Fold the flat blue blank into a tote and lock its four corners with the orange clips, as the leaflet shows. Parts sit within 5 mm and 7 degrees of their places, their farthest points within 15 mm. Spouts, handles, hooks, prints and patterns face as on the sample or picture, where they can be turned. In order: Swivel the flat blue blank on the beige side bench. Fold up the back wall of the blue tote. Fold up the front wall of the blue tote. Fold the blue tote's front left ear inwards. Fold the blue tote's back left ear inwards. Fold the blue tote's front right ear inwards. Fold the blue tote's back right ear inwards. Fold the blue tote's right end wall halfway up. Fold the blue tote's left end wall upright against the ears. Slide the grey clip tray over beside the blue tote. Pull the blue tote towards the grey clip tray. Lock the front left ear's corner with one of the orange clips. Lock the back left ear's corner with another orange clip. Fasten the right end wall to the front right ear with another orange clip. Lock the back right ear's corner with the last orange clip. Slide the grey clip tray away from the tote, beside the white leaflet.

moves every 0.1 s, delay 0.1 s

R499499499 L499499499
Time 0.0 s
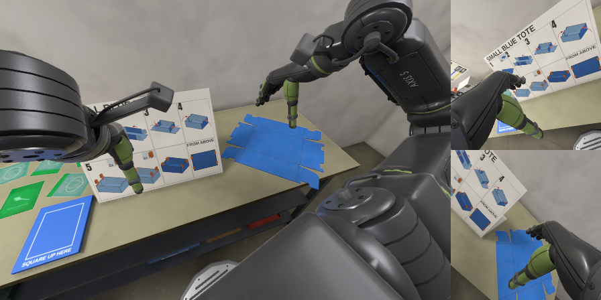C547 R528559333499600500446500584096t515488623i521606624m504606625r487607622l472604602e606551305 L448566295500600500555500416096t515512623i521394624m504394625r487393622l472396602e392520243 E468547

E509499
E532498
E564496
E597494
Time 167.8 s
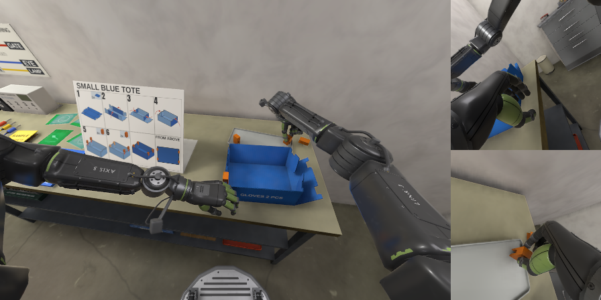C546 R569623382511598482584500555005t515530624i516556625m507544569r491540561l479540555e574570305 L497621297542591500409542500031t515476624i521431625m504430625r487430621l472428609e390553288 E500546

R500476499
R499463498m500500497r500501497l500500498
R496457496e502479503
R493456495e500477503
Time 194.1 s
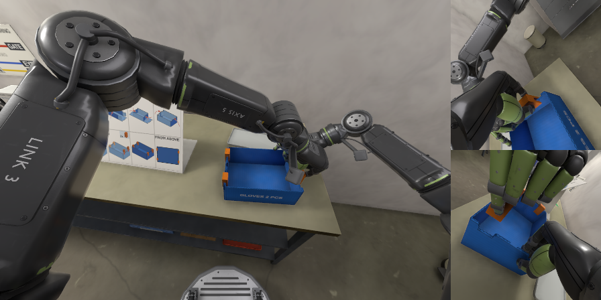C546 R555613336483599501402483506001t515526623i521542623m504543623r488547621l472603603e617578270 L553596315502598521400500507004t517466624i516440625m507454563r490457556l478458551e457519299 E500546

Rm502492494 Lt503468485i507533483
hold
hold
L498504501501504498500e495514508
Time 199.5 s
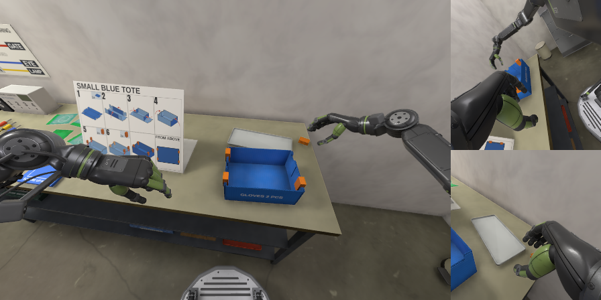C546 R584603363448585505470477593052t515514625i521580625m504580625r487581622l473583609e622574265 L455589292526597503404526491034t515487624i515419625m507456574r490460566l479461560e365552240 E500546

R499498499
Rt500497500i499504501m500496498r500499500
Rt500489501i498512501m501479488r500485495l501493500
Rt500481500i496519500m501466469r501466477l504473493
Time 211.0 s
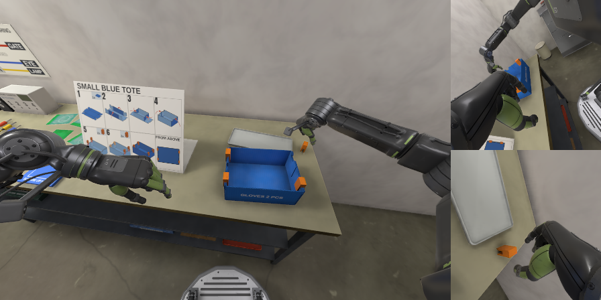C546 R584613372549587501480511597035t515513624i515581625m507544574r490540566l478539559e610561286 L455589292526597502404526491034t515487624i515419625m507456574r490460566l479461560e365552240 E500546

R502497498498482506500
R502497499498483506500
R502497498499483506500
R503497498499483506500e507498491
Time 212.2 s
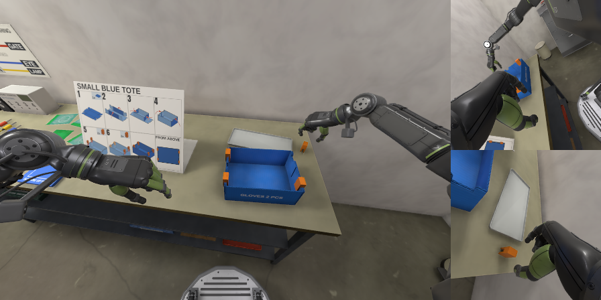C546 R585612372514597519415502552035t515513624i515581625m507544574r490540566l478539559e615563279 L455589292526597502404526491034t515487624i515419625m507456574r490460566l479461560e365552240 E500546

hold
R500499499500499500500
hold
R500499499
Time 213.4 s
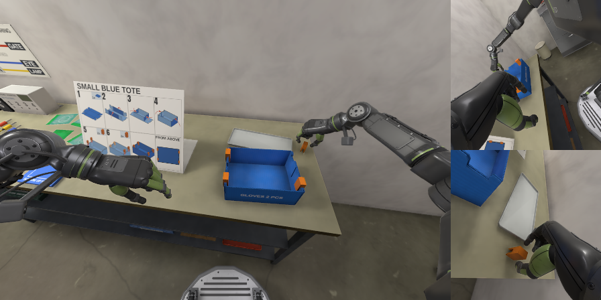C546 R584622372509598518410500544023t515520624i515573625m507544574r490540566l478539559e613568281 L455589292526597502404526491034t515487624i515419625m507456574r490460566l479461560e365552240 E500546

Rt500504500i500497500m499500501
Rt500504500i500497500
Rt500504500i500497500
Rt500504500i500497500
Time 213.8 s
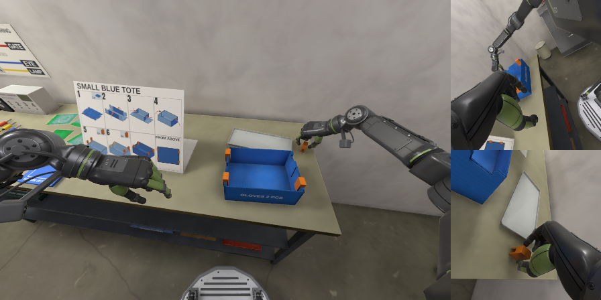C546 R584624372509598519410500544017t515525624i515569625m506543574r490540566l478539559e613568281 L455589292526597502404526491034t515487624i515419625m507456574r490460566l479461560e365552240 E500546

Rt500504500i500497500
Rt500504500i500497500
Rt500504500i500497500
Rt500504500i500502500
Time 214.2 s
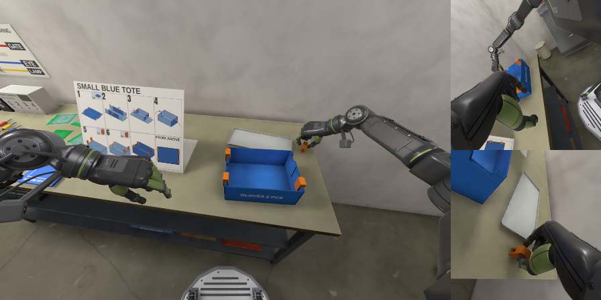C546 R584624372509598519410500544011t515529624i516566625m506543574r490540566l478539559e613568281 L455589292526597503404526491034t515487624i515419625m507456574r490460566l479461560e365552240 E500546

Rt500504500
Rt500504500
Rt499504500i499501500
Rt499504500i499501500
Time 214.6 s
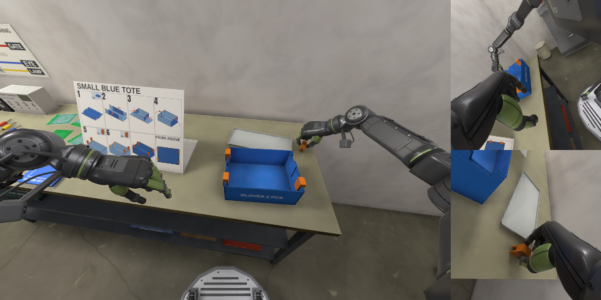C546 R584624372509598519410500544007t515534624i516568625m506544575r490540566l478539559e613568281 L455589292526597502404526491034t515487624i515419625m507456574r490460566l479461560e365552240 E500546

Rt500504500
Rt501504500
Rt500505500i500501500
Rt501505498i501495499m500500499
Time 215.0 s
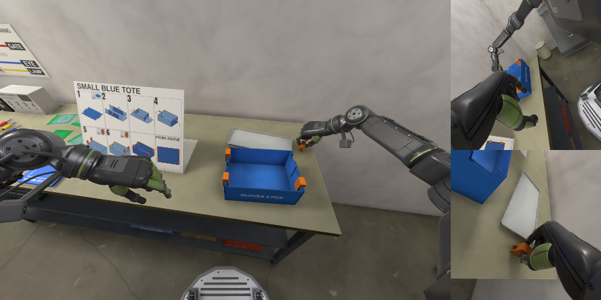C546 R584624372509598519410500544004t515538625i515569625m506544575r490540566l478539559e613568281 L455589292526597502404526491034t515487624i515419625m507456574r490460566l479461560e365552240 E500546

R500491499t502516493i503481495m500500497r500501498l501500498
R500477499t503526486i504470489r500500497
R499465498t504530485i505468487m500500497l501500497
R497460496m500500497r500500497
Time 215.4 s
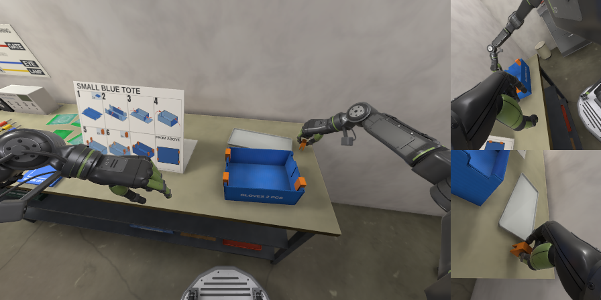C546 R584620372509598519410500545000t515540624i515567625m506544572r490540564l479539558e613567281 L455589292526597502404526491034t515487624i515419625m507456574r490460566l479461560e365552240 E500546

R495457493m500500497r500500497l501500498
R492455491m500500497l501500498
R489460486500498500500m500500497r500500497l500500498e506482495
R484468481500495500500
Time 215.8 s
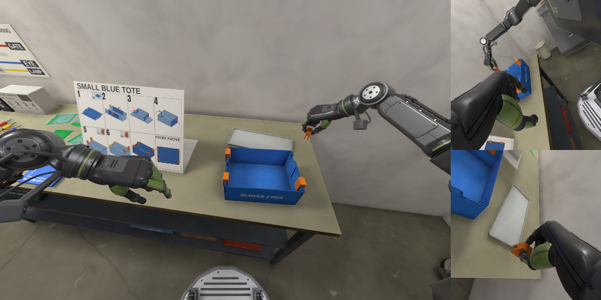C546 R582602370509598519411500545000t515541624i515566625m506544569r490540561l479539555e615560280 L455589292526597502404526491034t515487624i515419625m507456574r490460566l479461560e365552240 E500546

R478479474500491500500m500500497r500501497l500500498
R472490467499486500500
R470497463499483500500t503529485m500500497r500501498l500501498
R467500461500482500500
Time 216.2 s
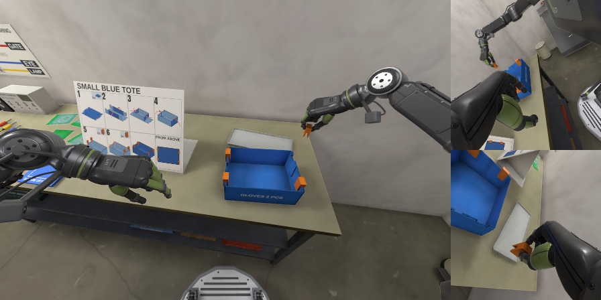C546 R573592359507598520405500533000t515541624i515566625m506544565r490540558l479539553e619557275 L455589292526597502404526491034t515487624i515419625m507456574r490460566l479461560e365552240 E500546

R470505464500484500500
R476512471500487500500m500501499r500501499l500501499
R485512482500492501500
R493506492
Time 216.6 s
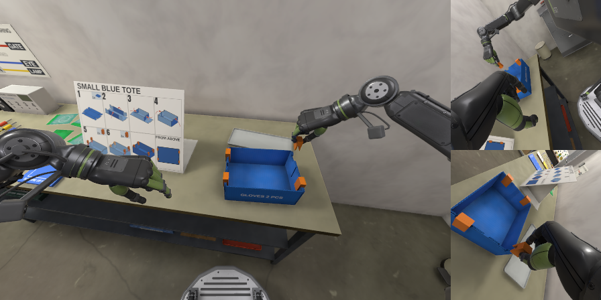C546 R561595344503598521400501510000t515541624i515567625m506544563r490541557l478541552e621558272 L455589292526597502404526491034t515487624i515419625m507456574r490460566l479461560e365552240 E500546

R499500498499499500500r499501499l500501499
R500499499
hold
R502502498500500501500
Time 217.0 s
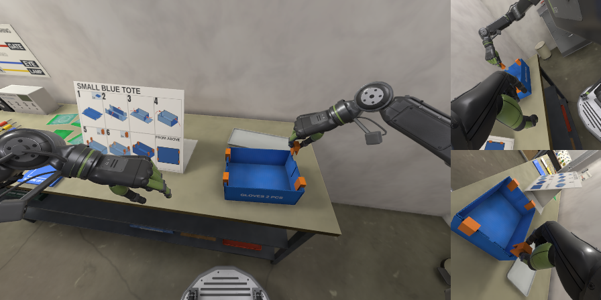C546 R559597342502598520400500506000t515541624i515567625m506545563r490542556l478542551e621559271 L455589292526597502404526491034t515487624i515419625m507456574r490460566l479461560e365552240 E500546

R505506497499499503500
R506509497499499504500
R505510498
R503511498
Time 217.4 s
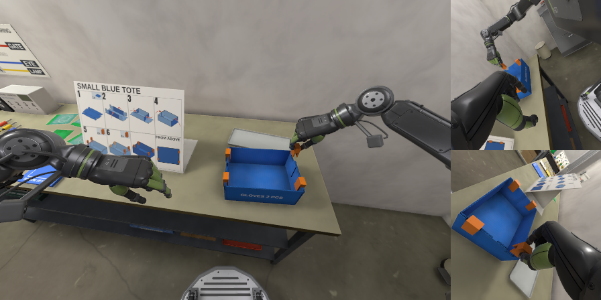C546 R560599342498598519400497505000t515541624i515567625m506545563r489542556l478542550e622560270 L455589292526597502404526491034t515487624i515419625m507456574r490460566l479461560e365552240 E500546

R500512499
R499513499e500501500
R500512499
R501511499
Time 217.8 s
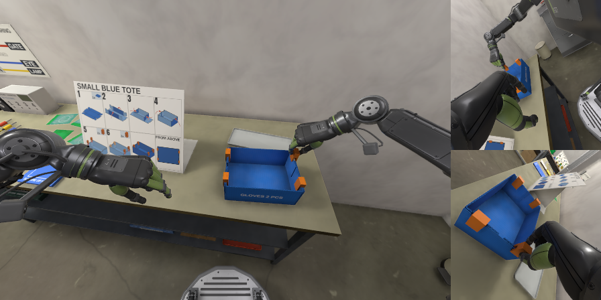C546 R561605341497598519400496505000t515541624i515567625m506545563r489542556l478542550e622562269 L455589292526597502404526491034t515487624i515419625m507456574r490460566l479461560e365552240 E500546

R500513498
R500510499
R500505499
hold
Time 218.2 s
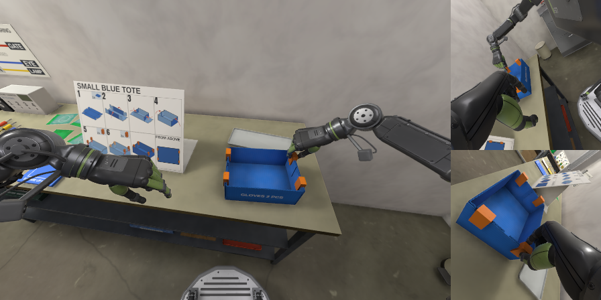C546 R561609341497598520400496505000t515541624i515567625m506545563r489542556l478542550e623563269 L455589292526597503404526491034t515487624i515419625m507456574r490460566l479461560e365552240 E500546

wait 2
Rt501515494i503483495
R500501500t499500500i500499500
Rt500498500i500502500
R500500500t500496500i500504500
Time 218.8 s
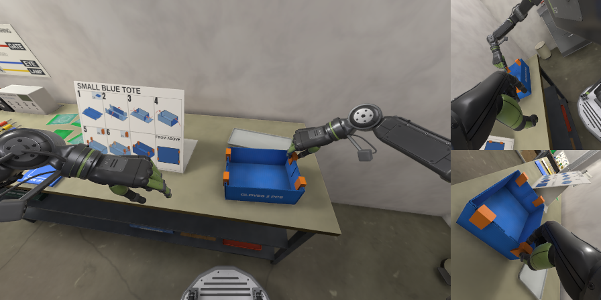C546 R561609341497598520400496505001t515540624i515567625m506545563r489542556l478542550e623563269 L455589292526597503404526491034t515487624i515419625m507456574r490460566l479461560e365552241 E500546

Rt500483500i500510500m500499503r500499502l500499501
R500498499t501468500i501524500m500499507r500498506l501497503
R500497499t500474500i500517500m500498507r500499505l501499504
R500494499t500485500i500507500m500499507l501499506
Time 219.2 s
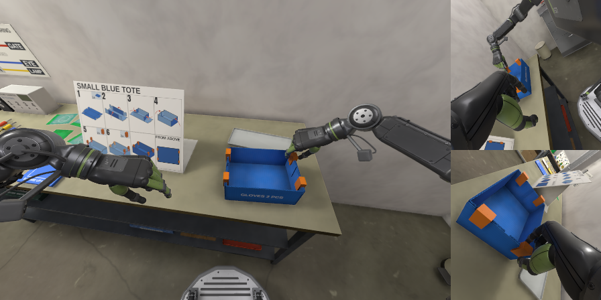C546 R561610341497598519400496505022t515524624i515579625m506544566r490541558l478541552e622563269 L455589292526597502404526491034t515487624i515419625m507456574r490460566l479461560e365552240 E500546

R500483499i500496500m500500505r500500502l501499505
R501472498r500500502
R505471496500502501500m500501502l501499502
R511477493500505501500r500500502l500500502
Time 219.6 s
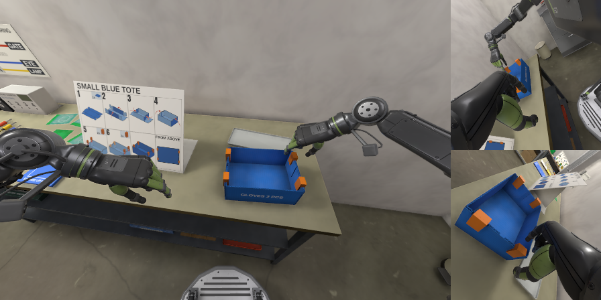C546 R561603341497598519400496505040t515509624i515585625m506543573r490541562l479539558e623561269 L455589292526597502404526491034t515487624i515419625m507456574r490460566l479461560e365552240 E500546

R521486489501511502500r500500502
R529494484501516503500r500500502
R534500482501518503500r500500502
R535501482501518503500
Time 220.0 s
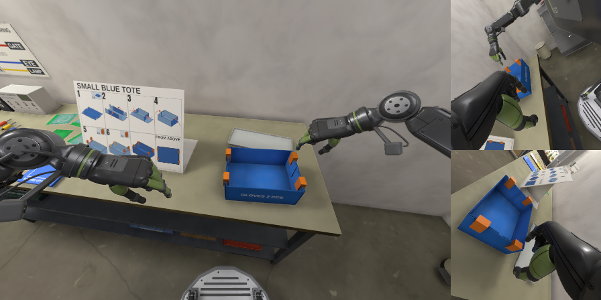C546 R570597337498598521402493521040t515509624i515584625m506544574r490541565l478539560e628559258 L455589292526597502404526491034t515487624i515419625m507456574r490460566l479461560e365552240 E500546

R535502481501518503500
R535502481502518504500
R535501482502518504500
R535501482501518503500
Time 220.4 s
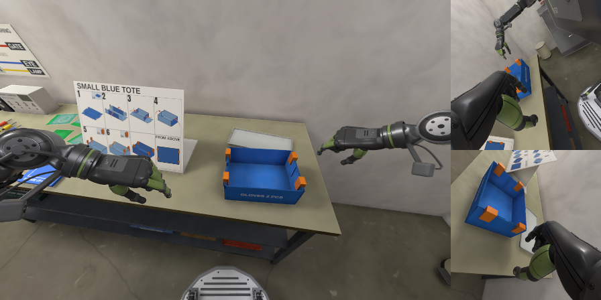C546 R585598330499597523412488546040t515509624i515584625m506544574r490541566l478539560e632555239 L455589292526597502404526491034t515487624i515419625m507456574r490460566l479461560e365552240 E500546

R535502482501518503500
R534502482501518503500e497491464
R534502482501518503500e495493466
R535501483501518503500e494493468
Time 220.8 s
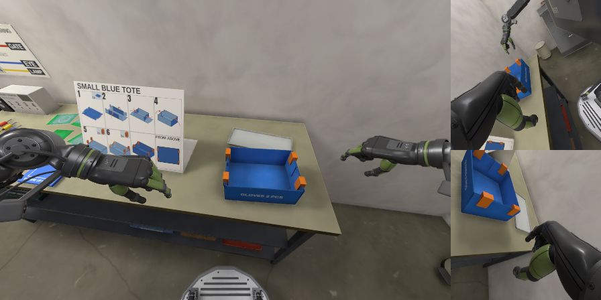C546 R600599322501597525429483568040t515509624i515584625m506544574r490541566l478539560e632550222 L455589292526597503404526491034t515487624i515419625m507456574r490460566l479461560e365552241 E500546

R535501482501518503500e493494471
R535501482501518503500e492493472
R534502482501519503500
R534502483501519503500
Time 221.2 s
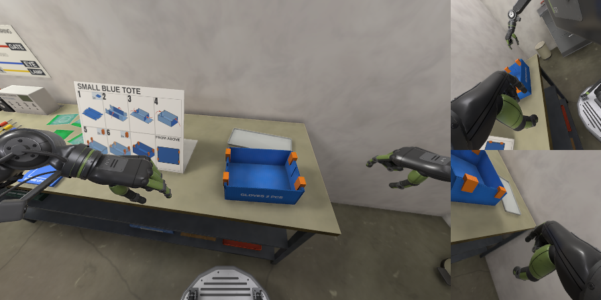C546 R616600315503596526451479584040t515509624i515584625m506544574r490541566l478539560e629547209 L455589292526597503404526491034t515487624i515419625m507456574r490460566l479461560e365552241 E500546

R534502483502518503500
R535502483502518503500
R535501483501518503500
R535502483501518503500
